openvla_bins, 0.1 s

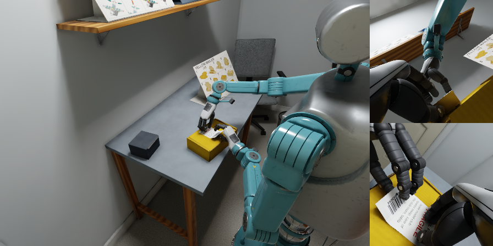R 117 26 1039, 5 80 60, -71 45 -54, 23, tips 16 27 124, 21 65 125, 4 66 125. L 170 46 985, -46 -6 88, 29 93 22, 17, tips 15 -31 124, 21 -63 125, 4 -63 125. Base. Camera 734, -5 -80 -60

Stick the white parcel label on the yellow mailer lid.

128 128 128 128 128 128 63 128 128 128 128 128 128 128 128 128 129 128 127 128 128 128 45 128 128 128 128 128 128 128 128 128 128 128 128
